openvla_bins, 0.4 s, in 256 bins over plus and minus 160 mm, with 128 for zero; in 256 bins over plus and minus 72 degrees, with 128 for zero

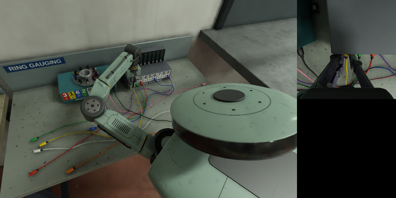R -105 -90 1031, -9 63 77, 92 -25 32, 13. Base. Camera 792, 8 -64 -76

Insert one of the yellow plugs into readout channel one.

128 128 128 128 128 128 49 128 128 128
